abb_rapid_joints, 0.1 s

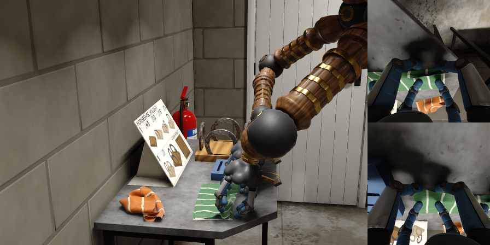R joints 45 63 -128 121 28 -76 47, 495 -97 25, 31 0 -95, 63 75 21, 53, tips 0 -34 178, 33 0 178, 0 38 179, -38 0 179. L joints 47 61 -127 121 27 -78 44, 495 96 26, 31 0 -95, -63 75 -21, 55, tips 0 36 178, 36 0 178, 0 -38 178, -38 0 179. Torso joints 490. Base. Camera 364 1432 682, 20 -94 -26, -98 -20 -3
T_ROB_R: MoveAbsJ [44.8,63.4,-128.0,120.6,27.7,-76.4,46.9], vmax, fine, tool0;
T_ROB_R: g_MoveTo 52.5;
T_ROB_R: Set_thumb [0.0,-34.1,177.8];
T_ROB_R: Set_index [33.4,0.3,178.3];
T_ROB_R: Set_middle [-0.2,38.0,178.6];
T_ROB_R: Set_ring [-38.3,0.2,179.4];
T_ROB_L: MoveAbsJ [46.8,60.8,-126.8,120.5,26.7,-78.4,43.9], vmax, fine, tool0;
T_ROB_L: g_MoveTo 54.8;
T_ROB_L: Set_thumb [0.0,36.0,178.0];
T_ROB_L: Set_index [36.0,-0.1,178.1];
T_ROB_L: Set_middle [-0.2,-38.4,178.5];
T_ROB_L: Set_ring [-38.5,0.0,178.6];
Set_torso [489.7];
Set_base [0.0,0.0,0.0];

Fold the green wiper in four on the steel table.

T_ROB_R: MoveAbsJ [45.0,63.7,-127.7,121.6,28.1,-77.2,47.0], vmax, fine, tool0;
T_ROB_R: g_MoveTo 72.1;
T_ROB_R: Set_thumb [0.0,-50.2,177.8];
T_ROB_R: Set_index [50.7,0.2,177.3];
T_ROB_R: Set_middle [-0.1,42.6,178.9];
T_ROB_R: Set_ring [-43.8,0.2,178.6];
T_ROB_L: MoveAbsJ [46.9,61.1,-126.6,121.4,27.0,-79.1,44.0], vmax, fine, tool0;
T_ROB_L: g_MoveTo 73.1;
T_ROB_L: Set_thumb [0.0,50.4,178.0];
T_ROB_L: Set_index [47.5,-0.1,178.1];
T_ROB_L: Set_middle [-0.2,-43.7,178.6];
T_ROB_L: Set_ring [-42.8,0.1,178.9];
Set_base [-0.1,0.1,0.0];
